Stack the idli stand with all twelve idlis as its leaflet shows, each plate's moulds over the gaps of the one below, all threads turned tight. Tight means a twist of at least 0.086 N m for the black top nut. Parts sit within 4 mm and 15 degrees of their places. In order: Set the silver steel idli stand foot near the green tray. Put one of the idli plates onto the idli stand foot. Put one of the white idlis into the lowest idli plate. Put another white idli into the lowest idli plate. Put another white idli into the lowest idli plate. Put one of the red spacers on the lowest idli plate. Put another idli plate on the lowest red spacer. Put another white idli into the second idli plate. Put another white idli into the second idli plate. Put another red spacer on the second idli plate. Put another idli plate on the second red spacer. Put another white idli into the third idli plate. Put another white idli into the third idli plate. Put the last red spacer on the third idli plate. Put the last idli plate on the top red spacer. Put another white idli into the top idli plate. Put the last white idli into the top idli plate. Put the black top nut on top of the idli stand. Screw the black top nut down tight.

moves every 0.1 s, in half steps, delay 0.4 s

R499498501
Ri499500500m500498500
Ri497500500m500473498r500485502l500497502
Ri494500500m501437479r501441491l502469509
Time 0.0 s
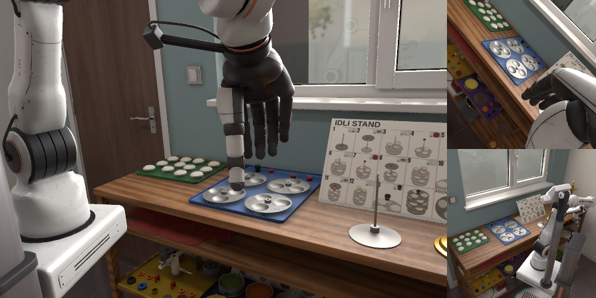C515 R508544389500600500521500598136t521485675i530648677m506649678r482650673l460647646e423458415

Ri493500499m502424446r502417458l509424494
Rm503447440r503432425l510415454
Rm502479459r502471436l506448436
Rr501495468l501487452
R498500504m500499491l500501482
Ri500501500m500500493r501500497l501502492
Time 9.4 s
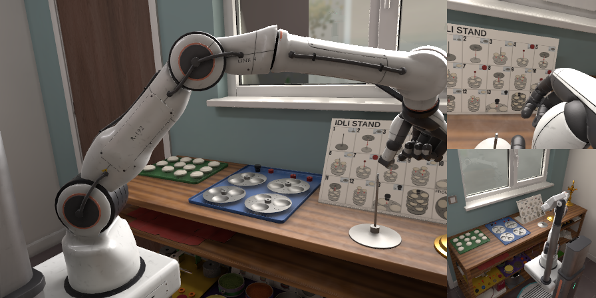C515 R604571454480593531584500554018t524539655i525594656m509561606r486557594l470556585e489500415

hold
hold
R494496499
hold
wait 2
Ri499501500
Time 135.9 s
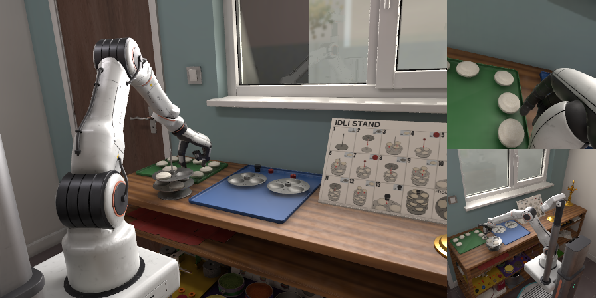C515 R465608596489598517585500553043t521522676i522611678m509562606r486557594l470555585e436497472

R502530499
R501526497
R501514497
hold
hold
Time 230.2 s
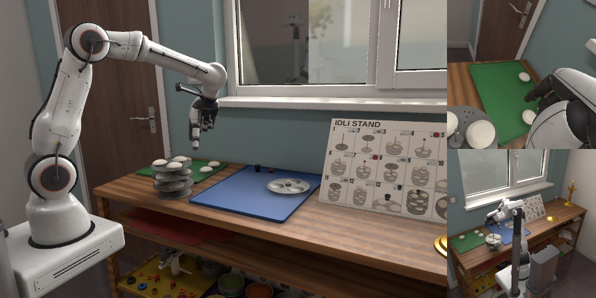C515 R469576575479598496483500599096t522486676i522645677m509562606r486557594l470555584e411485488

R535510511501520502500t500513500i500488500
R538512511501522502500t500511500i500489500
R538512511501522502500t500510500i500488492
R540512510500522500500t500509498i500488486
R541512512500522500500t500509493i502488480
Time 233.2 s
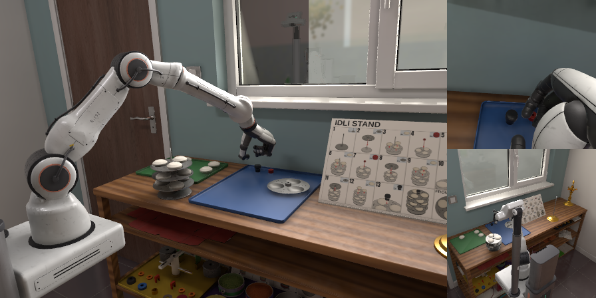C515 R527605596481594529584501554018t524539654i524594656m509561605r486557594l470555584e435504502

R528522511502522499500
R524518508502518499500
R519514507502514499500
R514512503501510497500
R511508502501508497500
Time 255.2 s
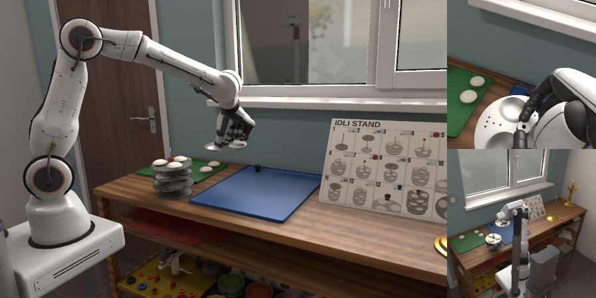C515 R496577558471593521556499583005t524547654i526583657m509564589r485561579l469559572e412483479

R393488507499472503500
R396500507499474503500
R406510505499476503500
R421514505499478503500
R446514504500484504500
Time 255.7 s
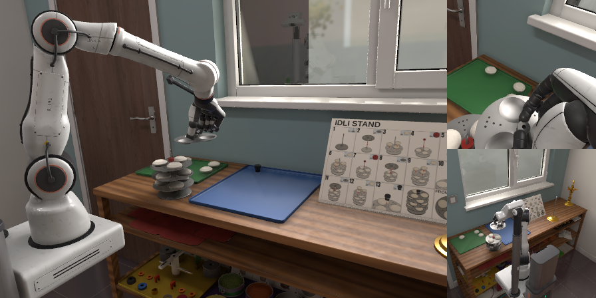C515 R468570560466593512533500594005t524548654i526583657m509564589r485561579l469559572e397479475

R468510502500490504500
R486504500
hold
R499500498
hold
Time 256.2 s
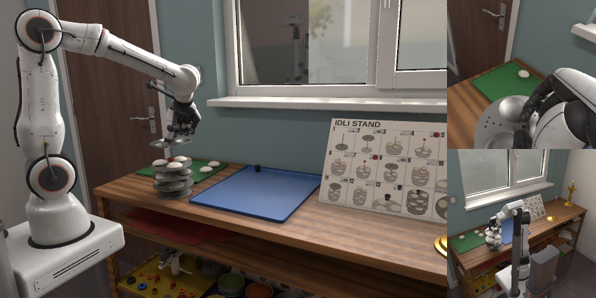C515 R447573561464593505515500599005t524548654i526583657m509564589r485561579l469559572e389478472

Rt503513494
hold
hold
R502500499
hold
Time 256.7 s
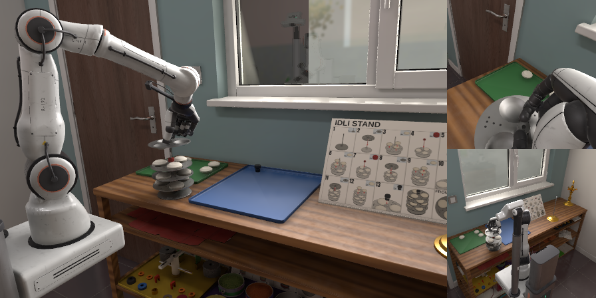C515 R446574561463593505514500599005t524547654i526583657m509564589r485561579l469559572e389478472

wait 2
R499500498
R499504498502502499500
R499506498502504499500
R499504498500504500500
R499502498
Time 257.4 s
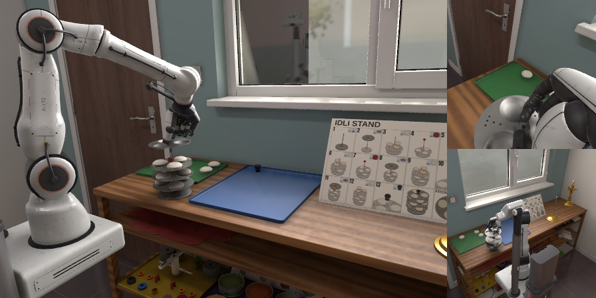C515 R447574561462593505514500599005t524547654i526583657m509564589r485561579l469559572e390478472

hold
hold
hold
R499504498
R499510498
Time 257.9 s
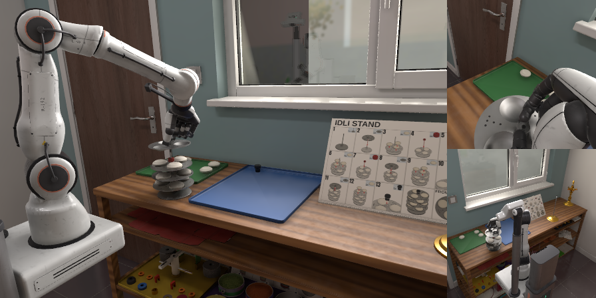C515 R446575561463593506517500599005t525547654i526583657m509564589r485561579l469559572e389478472

R500512500
R502510499
hold
R499500498
hold
hold
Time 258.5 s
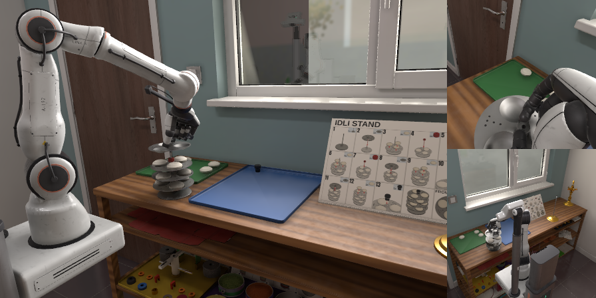C515 R446577561463593506516500599005t525547654i526583657m509564589r485561579l469559572e390478472

R500506500
R502514499
R502522499
R499526498
R499524498
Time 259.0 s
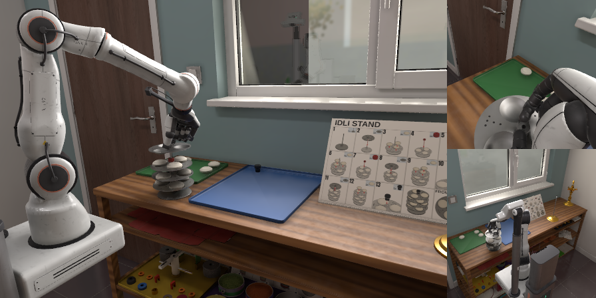C515 R446578561463593506516500599005t525547654i526583657m509564589r485561579l469559572e390478472

R500516500
hold
hold
R499498498
hold
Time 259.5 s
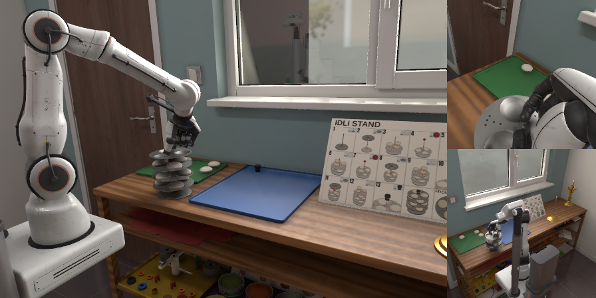C515 R446584561463593506516500599005t525547654i526583657m509564589r485561579l469559572e393478474

Rt502510496i502489494
Rt501503499i501496498
Rt500499500i500501500
Rt500498500
Rt500498500i500502500
Rt500498500i500502500
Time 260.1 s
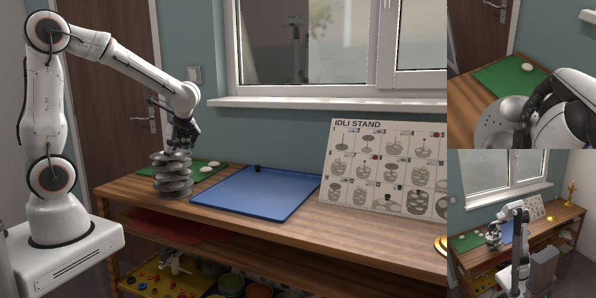C515 R446585561463593506516500599005t525547654i526583656m509564589r485561579l469559572e393478474

Rt500495500i499507500m500499503r500499502l500499502
Rt499492501i498510500m500499508r501496504l500500504
Rt499495500m500499508r500498508l500499505
Rm500500509r500499506l501497508
Rm499499508r500500504
Rm499499507r500500503l501499503
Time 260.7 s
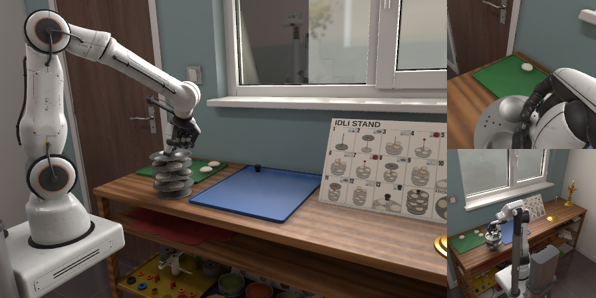C515 R446585561463593506516500599010t525544654i526587657m509564589r485561579l469559572e393478474

R500498500r500500503l501500502
R500484500m500500502r500500503l501500502
R503466498r500500503
R517442494r500500503l500499501
R532428491
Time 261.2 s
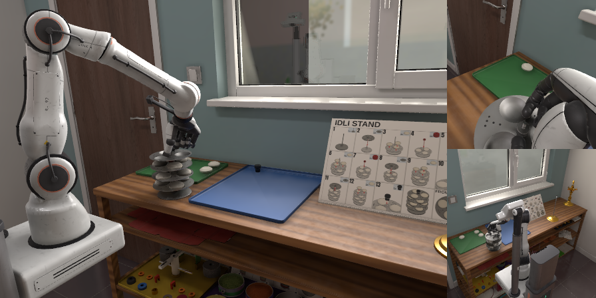C515 R446585561463593506516500599020t524538654i524596657m509562604r486558589l469556582e393478474

R533440493
R526462496
R514482496
hold
hold
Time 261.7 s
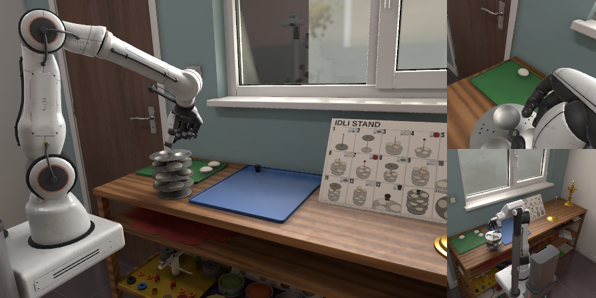C515 R449576560463593507517500599020t524538654i524596657m509562605r486557593l470555584e391478473

hold
Rt500499502i499501502
Rt501491511i498512513
Rt500476521i497531520
Rt501459519i498543515
Rt498462510i500534505
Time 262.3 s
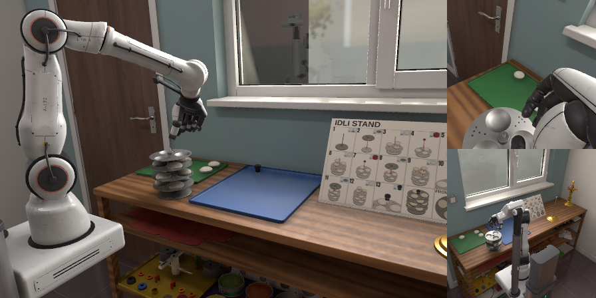C515 R454569560463593506516500599020t524538654i524596657m509562605r486557594l469555584e392478473

Rt497472500i501515500
Ri501506499
hold
hold
R504498510t500506501i500495501
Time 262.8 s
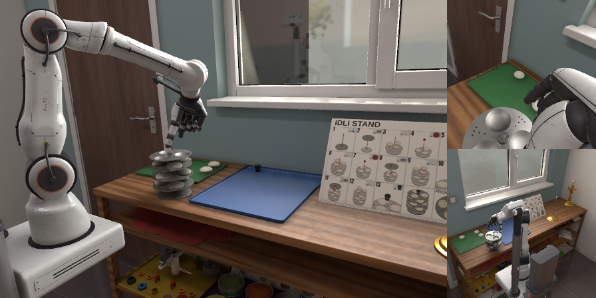C515 R454569560463593506516500599084t524497678i521643678m509562605r486557594l469555584e392478473

R511498524501500497500t500512501i500489501
R519498545500496496500t500515501i500489500
R524500560500494496500t500513500i500492499
R529504572500494496500t500512500i500492499
R531508575501494494500t500513500i500488500
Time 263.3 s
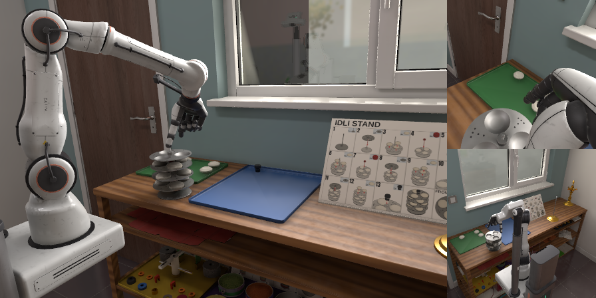C515 R454569560463593506517500599096t521486676i522644678m509562605r486557594l469555584e392478473

R532514577501496494500t500513500i500488500
R532520577501496494500t500511500i500487500
R531526575503496493500t500499500i500499500
R530530573503494493500t500507500i500492500m500500498r500500499l501501499
R528534570503494493500t499500500i500498500m501500500r500499500l501500500
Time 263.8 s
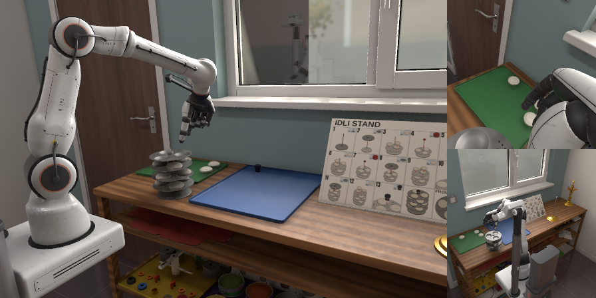C515 R463570579466594503511501599061t522511677i522623678m509562605r486557594l469555584e404481483

R528538570503496493500t500504500i500495500m500500501
R527542566503496493500t500503500i500496500m500500501
R526546564503494493500t501515498i501485498m500500497r500501497l500501498
R525552562503494493500t500501500i500499500m500499500r500501500l500500501
R527554561503496493500t500498500i499505500m500500501r500500501l500500501
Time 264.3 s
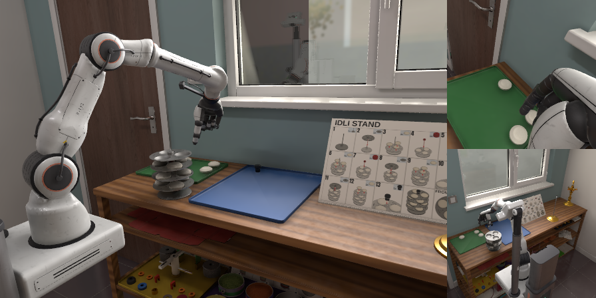C515 R471579599470596500504501600047t521519677i522612678m509562605r486557593l470555584e417491498

R526556559505496492500i499508501
R524556556505496492500
R521556551503496493500
R517550546504496495500
R514538534504496495500
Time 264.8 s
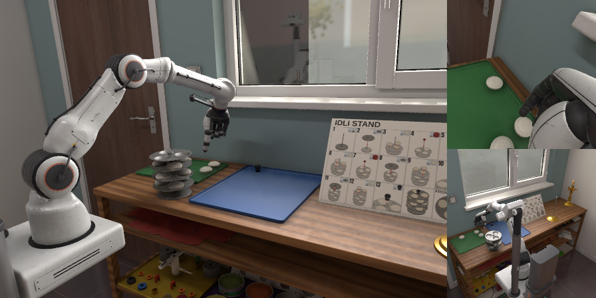C515 R479593617475597498499502600041t522523676i521610678m509562605r486557594l470555585e428505512

R510524520
R504508507
R500500500
hold
hold
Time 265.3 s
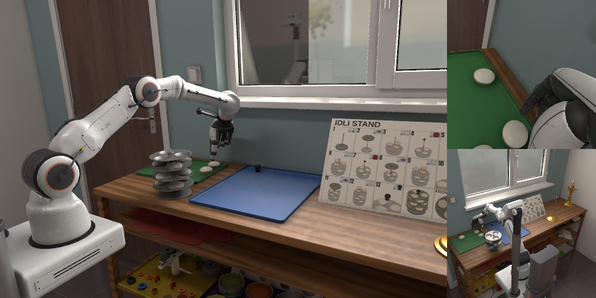C515 R484606629479598498494501600043t522522676i521611678m509562606r486557594l470555585e435521523

R503508508
R504520517
R502532515
R502534506
R500532500
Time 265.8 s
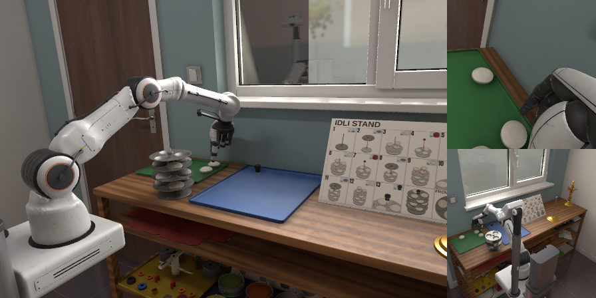C515 R484607630479598499494500600043t522522676i521611678m509562606r486557594l470555585e435522524

R499524498
R498514497
hold
R501498497
hold
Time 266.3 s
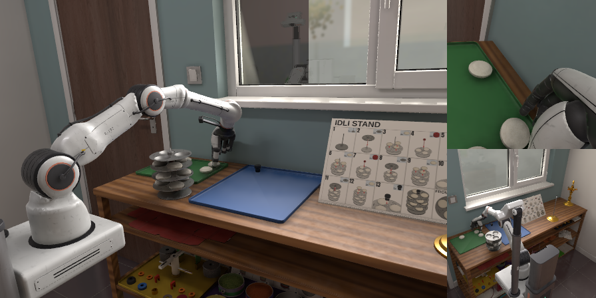C515 R485616633479598499494500600043t522522676i521611678m509562606r486557594l470555585e437528526

Rt500504500i500497500
Rt500506500i500495500
Ri500495500
Rt500505500i500495500
Ri500495500
Rt500504500i500495500
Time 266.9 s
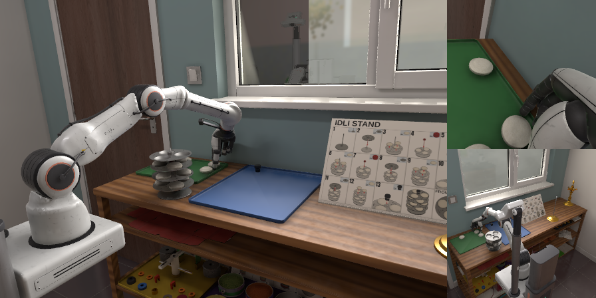C515 R485617632479598499494500600042t522523676i521610678m509562606r486557594l470555585e437529526

Rt500501500i500497500
Rt500504499i500495499m500500496r500501497l501501497
Rm500499495r500500496
Rt500506499i500494499m500500495r500500496l501501496
Rm500500495r500500496l500500496
Rm500500496r500500496
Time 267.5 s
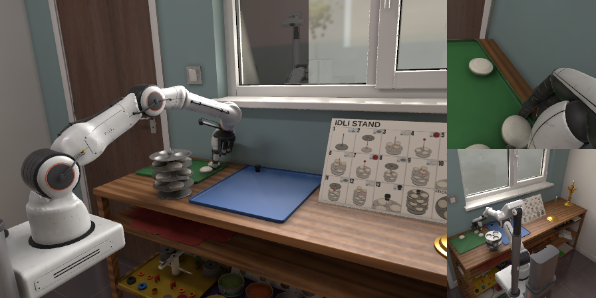C515 R485617632479598499494500600032t522529677i521604678m509562606r486557594l470555585e437529526

Rm500500496r500501496l500501497
hold
Rm500501498r499502498l500501498
hold
R499496498
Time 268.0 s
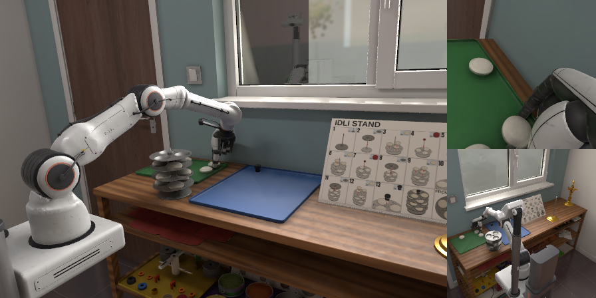C515 R485617632479598499494500600031t521530676i521602678m509562598r486557588l470556579e437529526

hold
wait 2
R499482498
R496464493500498500500
R483444477500490500500
R470436457500482500500
